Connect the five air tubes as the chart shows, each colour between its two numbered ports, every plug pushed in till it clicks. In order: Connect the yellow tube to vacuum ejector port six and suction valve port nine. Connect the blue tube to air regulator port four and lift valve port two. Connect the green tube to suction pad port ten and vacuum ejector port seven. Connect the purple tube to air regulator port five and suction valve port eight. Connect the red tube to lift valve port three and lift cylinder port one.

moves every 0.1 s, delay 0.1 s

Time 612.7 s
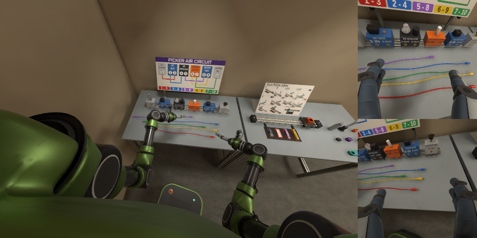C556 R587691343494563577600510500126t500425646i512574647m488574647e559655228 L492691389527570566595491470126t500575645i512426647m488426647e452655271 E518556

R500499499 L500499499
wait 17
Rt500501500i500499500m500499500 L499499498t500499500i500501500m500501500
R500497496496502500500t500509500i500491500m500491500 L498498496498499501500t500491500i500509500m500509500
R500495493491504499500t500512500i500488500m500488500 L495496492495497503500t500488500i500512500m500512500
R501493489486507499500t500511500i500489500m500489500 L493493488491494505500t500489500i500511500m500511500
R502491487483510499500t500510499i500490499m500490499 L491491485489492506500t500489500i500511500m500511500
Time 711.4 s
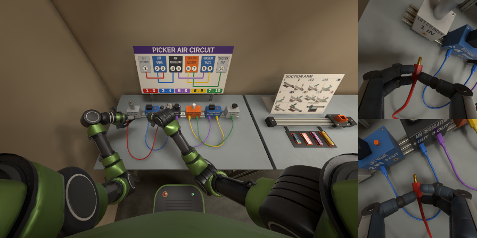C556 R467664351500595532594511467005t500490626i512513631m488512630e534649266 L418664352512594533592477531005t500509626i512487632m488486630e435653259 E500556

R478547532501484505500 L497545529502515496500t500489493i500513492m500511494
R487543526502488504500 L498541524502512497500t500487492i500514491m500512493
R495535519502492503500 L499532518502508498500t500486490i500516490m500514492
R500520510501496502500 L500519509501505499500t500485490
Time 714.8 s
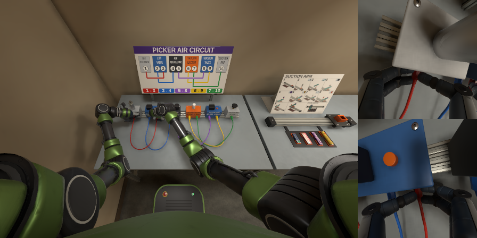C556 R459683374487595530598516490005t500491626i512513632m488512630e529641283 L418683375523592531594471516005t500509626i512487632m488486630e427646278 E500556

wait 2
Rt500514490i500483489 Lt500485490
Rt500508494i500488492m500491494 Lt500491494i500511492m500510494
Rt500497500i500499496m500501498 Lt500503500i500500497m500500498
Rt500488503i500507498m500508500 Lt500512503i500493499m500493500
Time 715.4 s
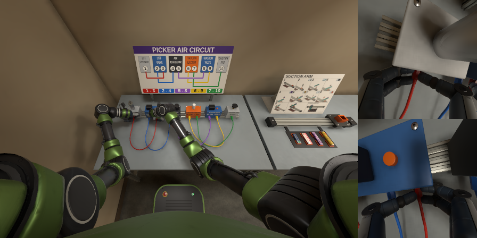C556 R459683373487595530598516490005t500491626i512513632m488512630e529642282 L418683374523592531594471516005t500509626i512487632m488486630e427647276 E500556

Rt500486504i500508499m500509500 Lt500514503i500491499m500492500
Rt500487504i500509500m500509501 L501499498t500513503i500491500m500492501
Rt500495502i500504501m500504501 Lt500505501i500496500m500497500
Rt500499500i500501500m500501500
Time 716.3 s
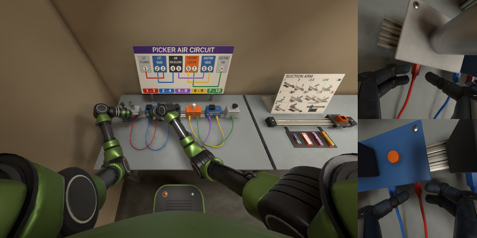C556 R459680371487595530598516490027t500477630i512522631m488522630e530642280 L418679372523592531594471516027t500523629i512478630m488478630e427647275 E500556

R509448461 L510449461
R512449457 L512449458
R513452454 L514453455
R515456454 L515456454
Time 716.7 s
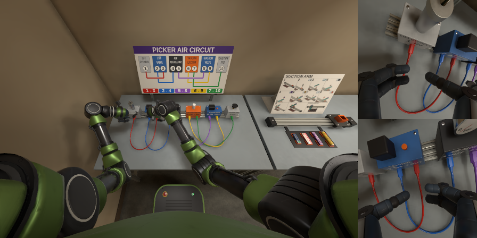C556 R461663360487594530598517490027t500478630i512521631m488522630e531646275 L420663361522592532595472516027t500523629i512478630m488478630e429650270 E500556

R513465460 L513464460500499500500
R511474469 L511474469501498499500
R507485482 L507485481
hold
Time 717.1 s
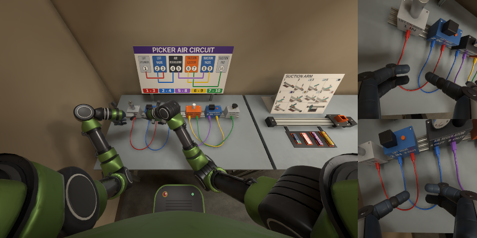C556 R465650346487594530598517490027t500478630i512521631m488522630e533648270 L424650347522592533594472517027t500523629i512478630m488478630e432652264 E500556

R501498497
hold
hold
hold
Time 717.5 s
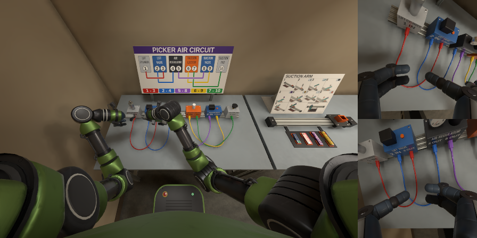C556 R466649344487595530598516490027t500478630i512521631m488522630e533648269 L425648345522592533594471518027t500523629i512478630m488478630e432652262 E500556

hold
hold
R501499499 L501499499
hold
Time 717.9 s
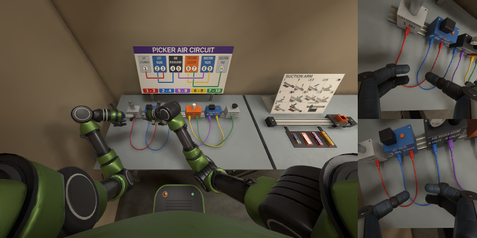C556 R466649344487595530598516490027t500478630i512521631m488522630e533648270 L425648345522592533594471518027t500523629i512478630m488478630e432652263 E500556

hold
hold
hold
hold
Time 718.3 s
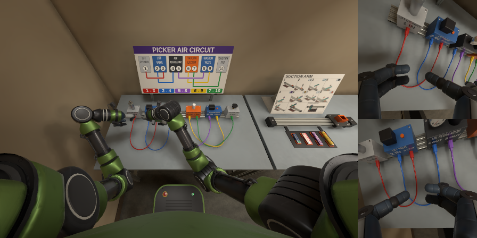C556 R466648344487595530598516490027t500478630i512521631m488522630e533648269 L425648345522592533594471518027t500523629i512478630m488478630e432652263 E500556

hold
hold
hold
hold
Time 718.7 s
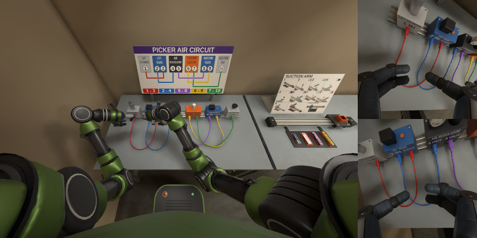C556 R466648344487595530598516490027t500478630i512521631m488522630e533648270 L425648345522592533594471518027t500523629i512478630m488478630e432652263 E500556

done
